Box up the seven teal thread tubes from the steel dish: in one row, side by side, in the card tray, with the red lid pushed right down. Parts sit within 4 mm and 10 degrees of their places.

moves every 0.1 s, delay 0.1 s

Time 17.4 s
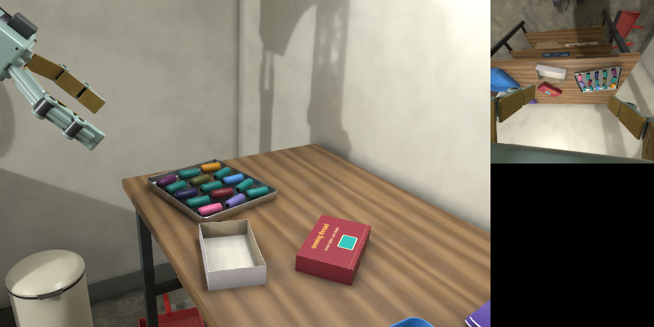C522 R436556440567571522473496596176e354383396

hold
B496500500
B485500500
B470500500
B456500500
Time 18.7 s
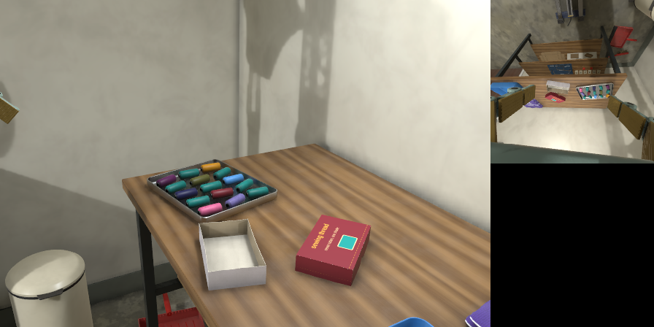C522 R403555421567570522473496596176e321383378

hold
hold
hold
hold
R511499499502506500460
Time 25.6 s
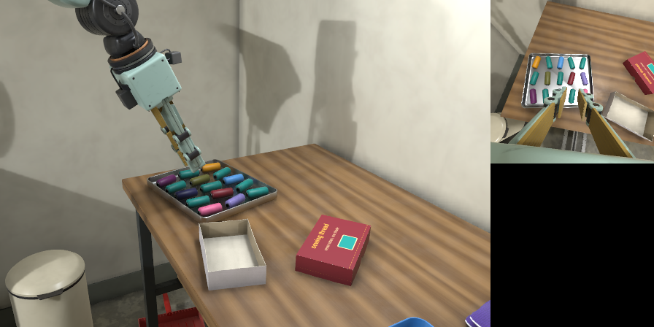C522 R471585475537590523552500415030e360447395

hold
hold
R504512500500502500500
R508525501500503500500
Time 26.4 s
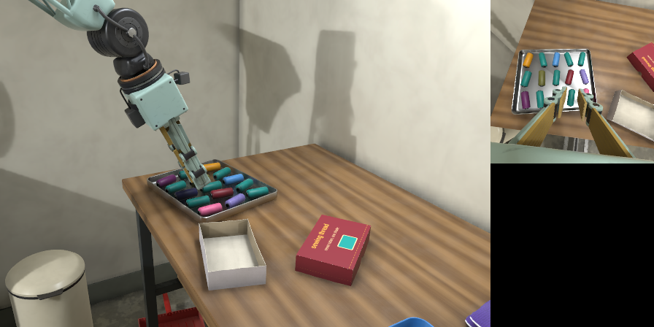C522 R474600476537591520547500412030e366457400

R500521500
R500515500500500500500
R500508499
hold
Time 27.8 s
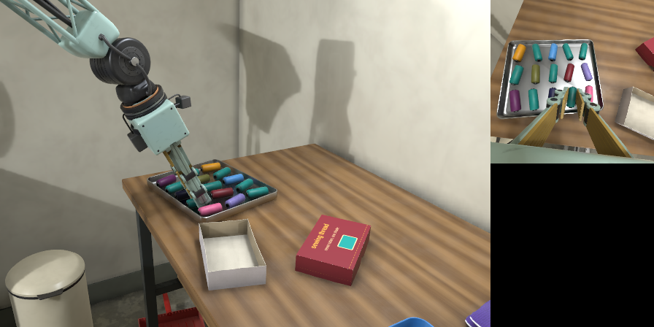C522 R474608476538590520547500412021e367459401

R503462487499502500500
R509466474499504501500
R515480460500506501500
R518493450500507501500
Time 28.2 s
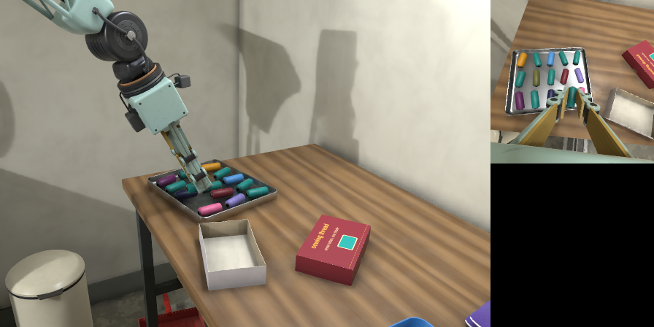C522 R477594469539590519544500410021e365451393

R520502446500508500500
R519500445500508500500
R518499446499508500500
R519501446498508500500
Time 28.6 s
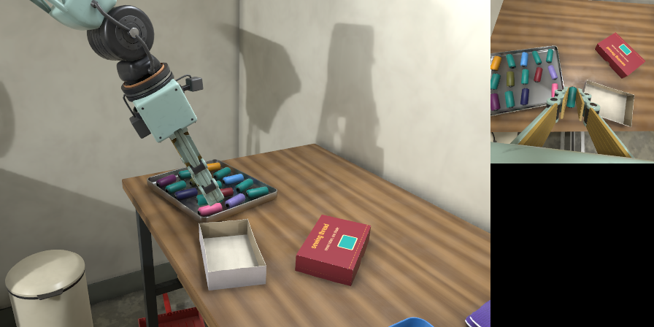C522 R485593446540590516534501406021e369448382

R519501446498508500500
R519501447499508500500
R515501456499507500500
R512501467499506500500
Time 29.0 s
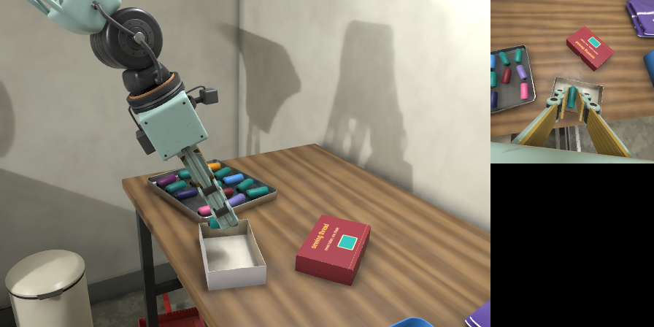C522 R493594424541590511524501403021e373447372

R507500479
R504499488498502499500
hold
R500500500
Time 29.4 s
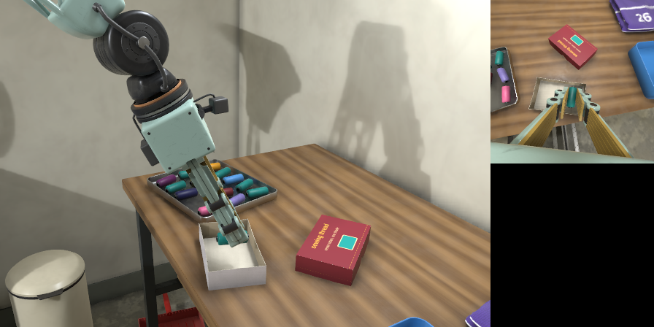C522 R496594416542590508519500402021e374446370

hold
R501500500
hold
hold
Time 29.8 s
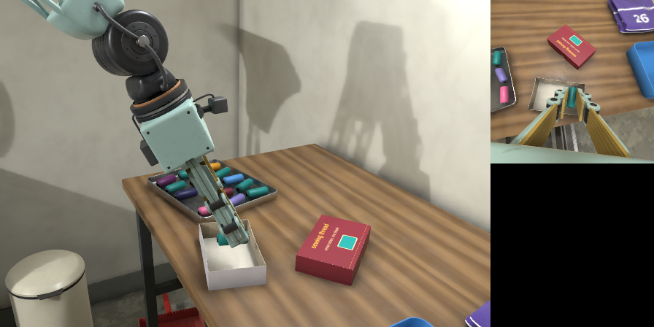C522 R496594416542590508519499402021e374447370

hold
R499512500
R499524500501500500500
R500531500
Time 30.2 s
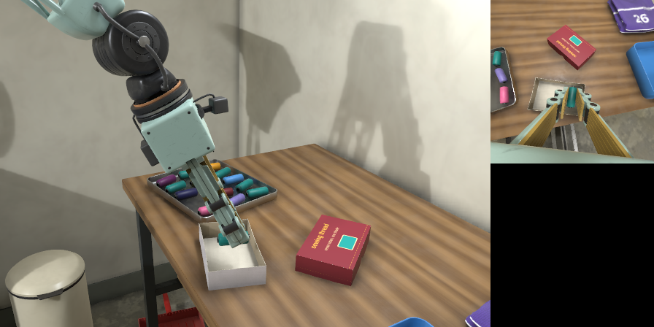C522 R496596416542590508519500402021e376449371

R500527500
R499521500
R499515500
R499508500
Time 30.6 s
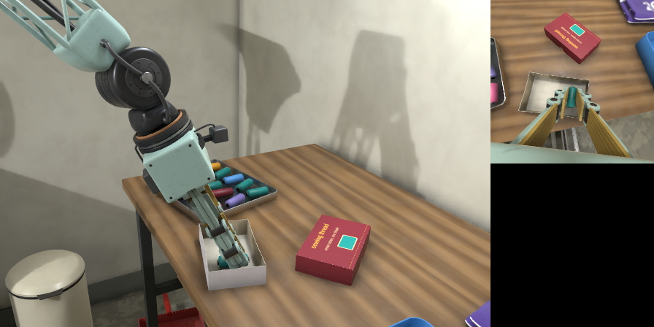C522 R496607416542590508519500402021e379453372

R500503500500500500510
R500500500500500500504
hold
hold
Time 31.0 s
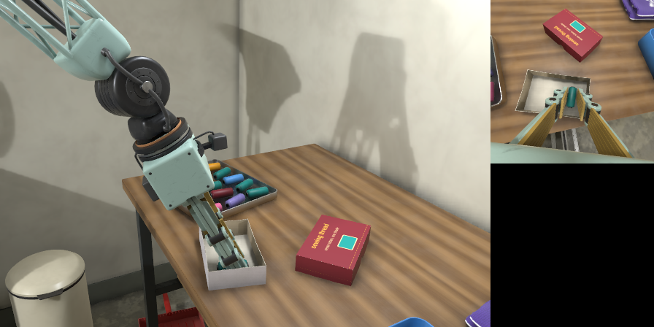C522 R496608416542590508519500402031e379454372

hold
hold
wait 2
R500487500
R500473501
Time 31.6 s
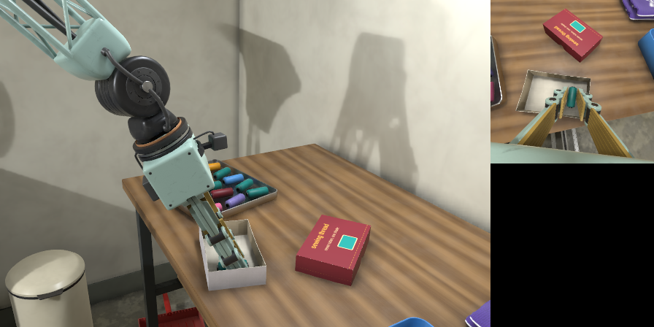C522 R496608416542590508519500402025e379453372

R497461509500499500500
R494463520500498501500
R490476535499497501500
R488491547499496500500
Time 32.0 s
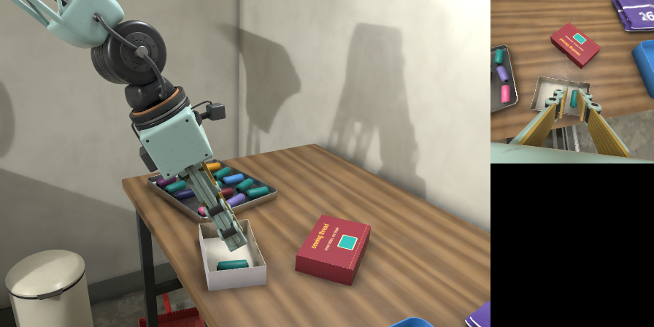C522 R494593421542590510521501402025e372446373

R487502554500496499500
R486501553501496499500
R486501552501496499500
R485502553501496499500
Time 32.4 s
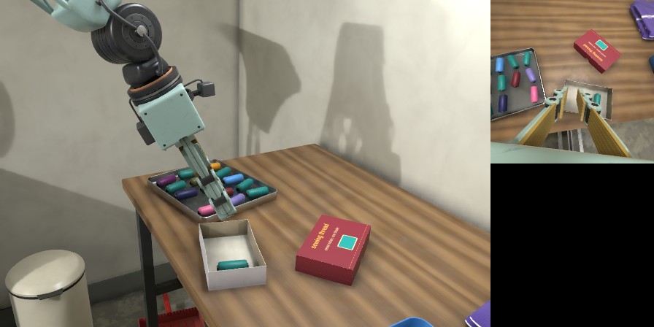C522 R488593443542590511526500404025e369450385

R485501554501496500500
R485501553501496500500
R486501552501495499500
R486502553501495499500
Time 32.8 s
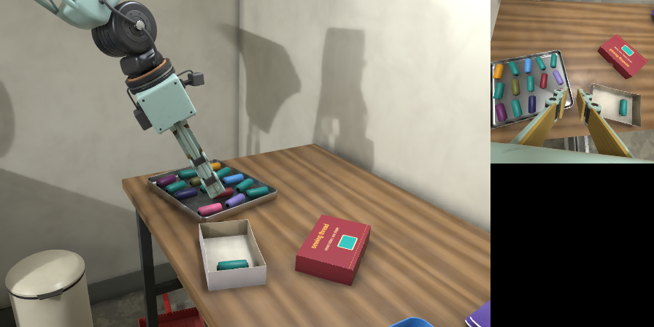C522 R482593465541590513531500405025e366454397

R486501552501495499500
R486500553501496499500
R485501552501496499500
R486501553502495499500
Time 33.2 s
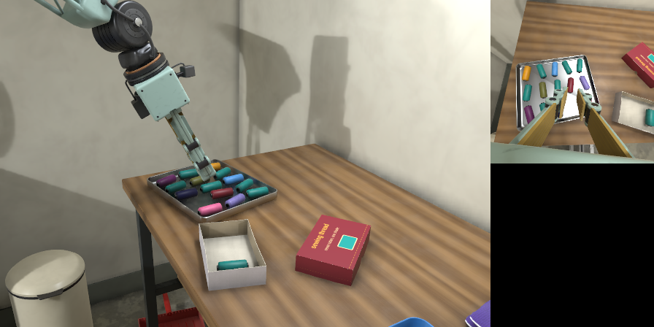C522 R475593487541590515537499407025e362461408

R486501552502495499500
R487501551502496500500
R488501543501497500500
R492501533501497499500
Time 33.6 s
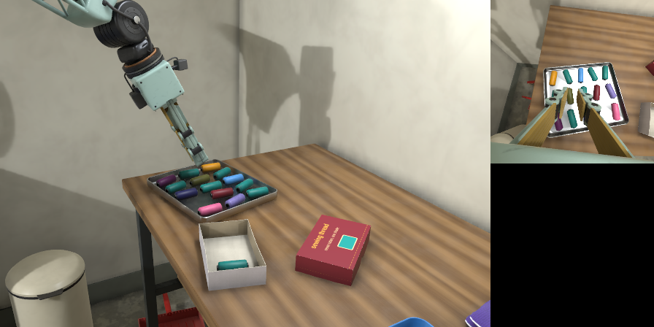C522 R469594509540590518542500409025e360469419

R495500521
R497500511
R499500504
R499500501501499500500
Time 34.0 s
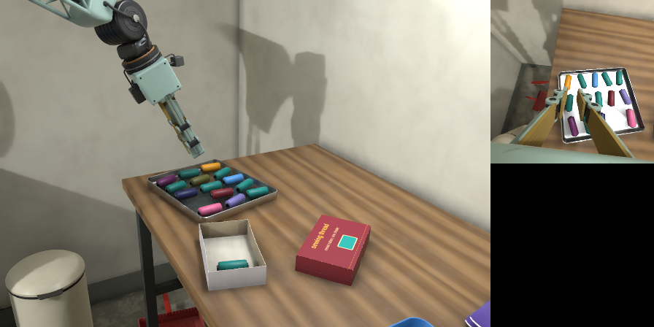C522 R467594517541589519544499410025e359471422

R500500500501499500500
hold
R501502500500500500504
R501511499
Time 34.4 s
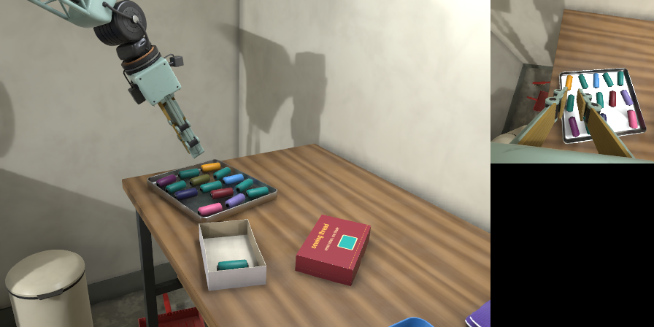C522 R467594517541589520545500411025e359471421

R501521500501501500500
R502526500
R501524500
R500519500
